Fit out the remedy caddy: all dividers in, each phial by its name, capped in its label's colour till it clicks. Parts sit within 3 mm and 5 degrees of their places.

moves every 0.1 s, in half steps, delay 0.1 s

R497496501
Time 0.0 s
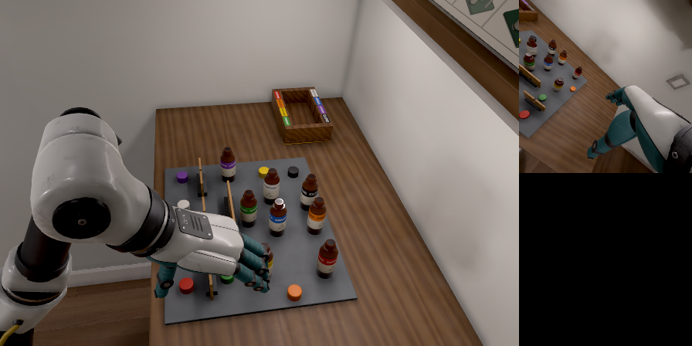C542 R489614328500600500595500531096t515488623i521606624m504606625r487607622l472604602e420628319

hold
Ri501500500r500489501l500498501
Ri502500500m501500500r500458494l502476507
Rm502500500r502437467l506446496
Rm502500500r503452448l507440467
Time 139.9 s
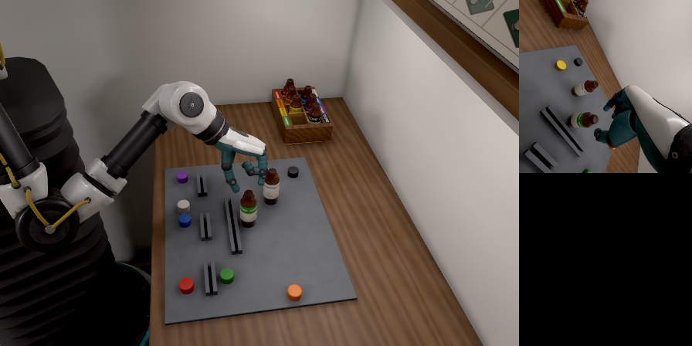C542 R500652412513595470591500541024t515520624i515575626m506543574r490540566l478539559e413640375

R500512504t500505500i500494500
R500528502
R500534502t500504500i500493500
R500526502t499504500i500493500
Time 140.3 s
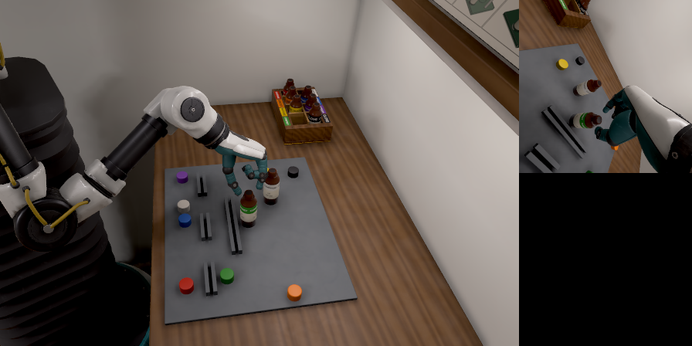C542 R500656412513595470591500541018t516524624i515570626m506543574r490540566l478539559e411641376

R498512502t499504500i500493500
Rt500504500i501493499
Rt500504500i501493500
Rt500504500i500494500
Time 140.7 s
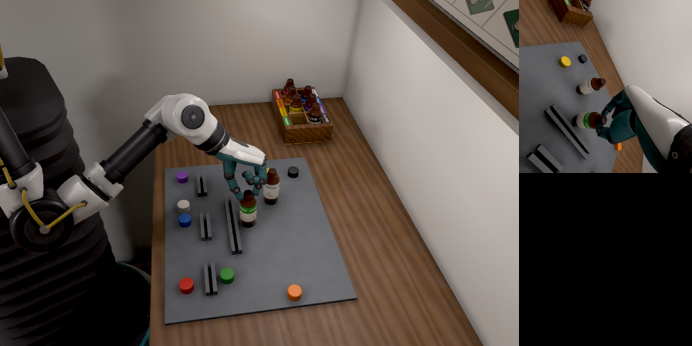C542 R500658412513594470591500541009t515528624i516561626m506543574r490540566l478539559e409642377

Rt500502499i500498499
Rt501506498i501493497m500500499r500500499l500500499
Rt501511497i502489496m500500497r500500497l501500497
Rt501513497i502488496
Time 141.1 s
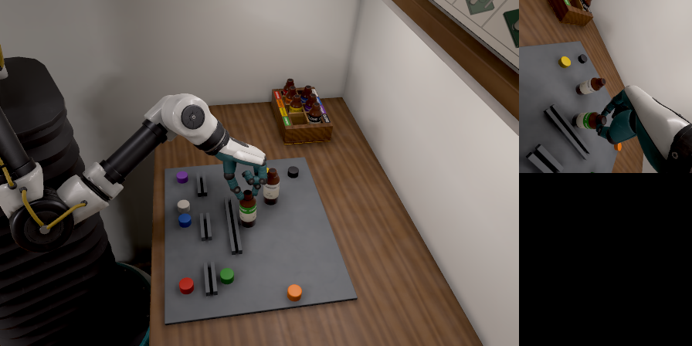C542 R500658412513594470591500541008t515529624i516559625m506544574r490540565l478539559e409642377

Rt501514497i502488496m500500497r500500497l501501497
R498486502m500500497r500500497l501501497
R498464502500496500500m500500497
R500434504500492500500m500500497r500500497l500500498
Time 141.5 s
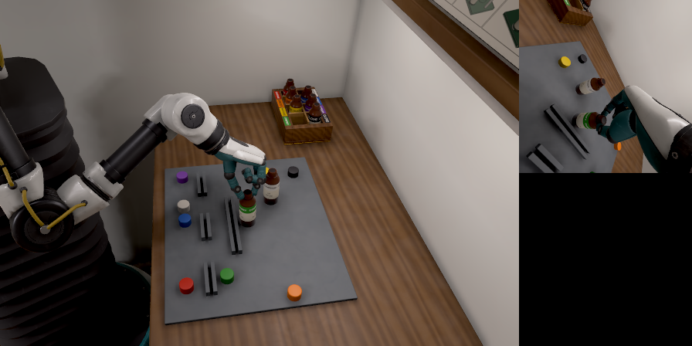C542 R500657412513595470591500541007t515530624i516559625m506544570r490540561l479540555e410642376

R503408508500488500500
R508398525500486500500m500500497r500501497l500500498
R518400551500484500500
R526420576500484500500m500500497l500501499
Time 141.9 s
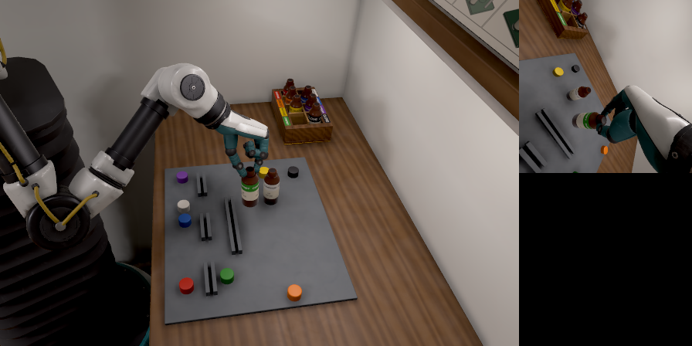C542 R501641414516595472588500548007t515530624i516559625m507544566r490541558l479540553e418638375

R534442596500484500500m500500497r499501499l500501499
R539466609500484500500
R541480613500484500500
R541492611500484498500m500501499r500501499l500501499
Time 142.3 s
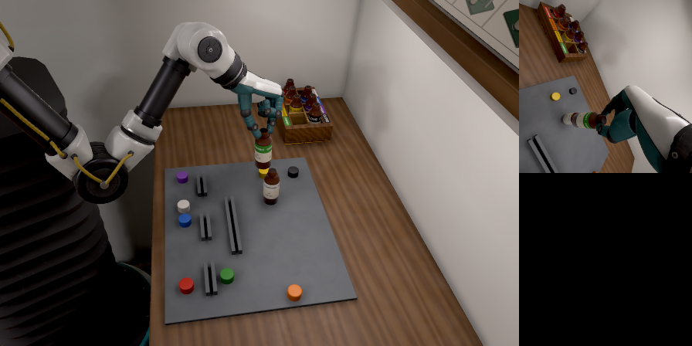C542 R508631433518595474582500558007t515530624i516559625m507544563r490542557l478541552e428638403

R541500607500484498500
R539506609502484498500
R539508609502484498500
R539510611502484498500
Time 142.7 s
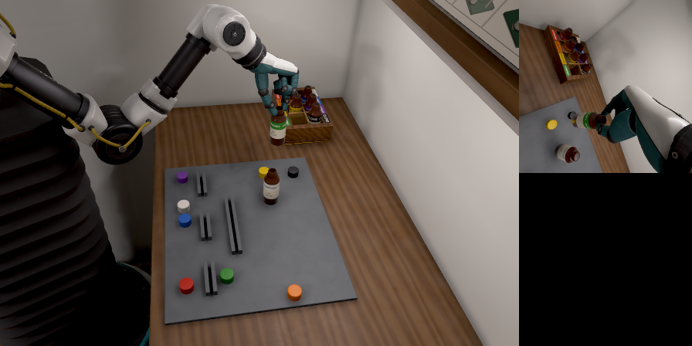C542 R517632455521595476575500566007t515530624i516559625m507545562r490542556l478542551e430632424

R541512609502484498500
R541512609502484498500
R541512609502484500500
R539512605502484500500
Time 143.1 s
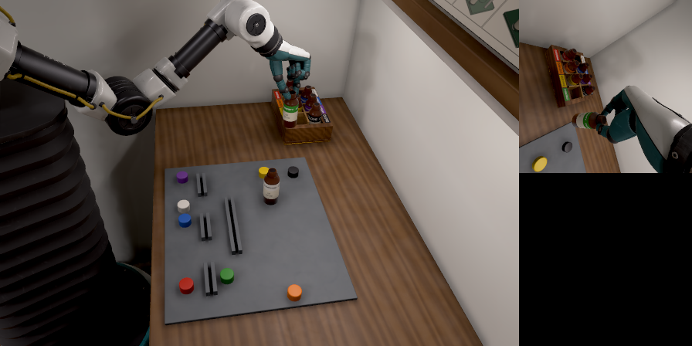C542 R525635476524595479567500574007t515530624i516559625m507545562r490542556l478542551e433623437

R534516596502486498500
R526522574502488498500
R516526549502490498500
R508522523
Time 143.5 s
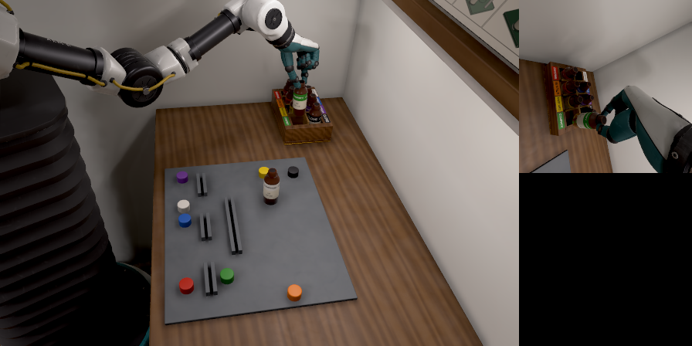C542 R532639494526595481560500580007t515530624i516559625m507545562r490542556l478542551e438612446

hold
hold
R498496498
hold
